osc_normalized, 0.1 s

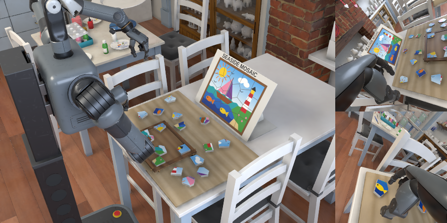R 288 228 795, 0 2 -100, 42 91 2, 40, tips 17 8 123, 27 85 126, 6 44 75, -13 40 67. L 475 353 1017, -1 0 -100, -71 70 0, 26, tips 17 -17 124, 26 -75 125, 6 -43 75, -13 -40 66. Base. Camera -150 -1223 1903, 35 73 -59, 88 -47 -6

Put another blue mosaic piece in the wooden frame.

[-0.006, 0.054, -0.015, 0.005, 0.005, -0.022, 0.17, 0.000, 0.000, 0.000, 0.000, 0.000, 0.000, 0.000, 0.000, 0.000, 0.000, 0.000, 0.000, 0.000, 0.000, 0.000, 0.000, 0.000, 0.000, 0.46, 0.000, 0.000, 0.000, 0.000, 0.000, 0.000, 0.000, 0.000, 0.000, 0.000, 0.000, 0.000, 0.000, 0.000, 0.000]
